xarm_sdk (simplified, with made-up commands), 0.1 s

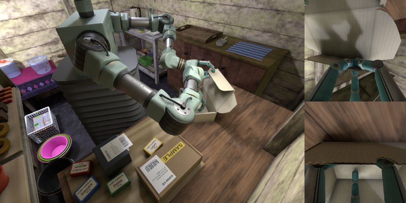R 473 -214 838, 13 -2 -99, 56 82 6, 49, tips 0 -34 145, 25 14 145, -30 17 147. L 580 -125 1005, 89 -36 -27, 17 82 -55, 2, tips 0 5 143, 0 -5 143, -14 -9 143. Base. Camera 203 -729 1435, 6 73 -68, 99 -15 -6
right.set_servo_cartesian([472.6, -214.3, 838.1, 176.6, 7.0, 145.3])
right.set_gripper_position(292)
right.move_thumb(0.0, -34.2, 144.8)
right.move_index(25.1, 13.8, 144.6)
right.move_middle(-29.8, 17.3, 146.6)
left.set_servo_cartesian([580.4, -124.9, 1004.8, -115.7, 52.3, -132.8])
left.set_gripper_position(11)
left.move_thumb(0.0, 5.0, 143.0)
left.move_index(-0.2, -5.0, 142.9)
left.move_middle(-14.1, -9.0, 143.2)
base.move(0.0, 0.0, 0.0)

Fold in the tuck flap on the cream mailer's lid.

right.set_servo_cartesian([472.6, -213.5, 828.4, 175.9, 7.0, 145.3])
right.set_gripper_position(322)
right.move_thumb(0.0, -35.2, 146.1)
right.move_index(30.0, 17.5, 146.8)
right.move_middle(-30.0, 17.6, 146.7)
left.set_servo_cartesian([573.4, -123.3, 1015.7, -125.2, 47.2, -140.1])
left.set_gripper_position(0)
left.move_thumb(0.0, 10.0, 143.0)
left.move_index(2.8, -6.0, 141.9)
left.move_middle(-7.1, -4.0, 142.2)
